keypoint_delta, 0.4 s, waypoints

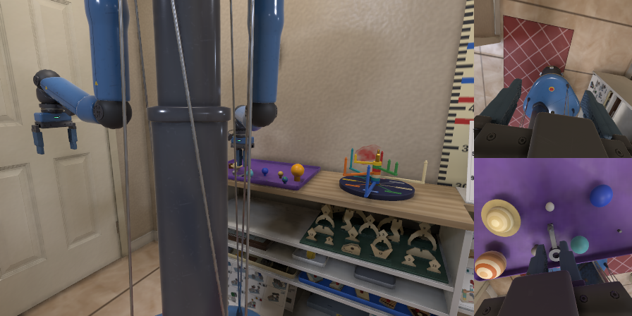R 23 275 1150, 1 100 0, 84 -1 -55, 22. L -625 153 896, -3 100 2, 52 0 85, 94. Base. Camera 339, 0 21 98, 100 1 0

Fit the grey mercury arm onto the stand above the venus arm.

R501546500498500501498500500 L500500500
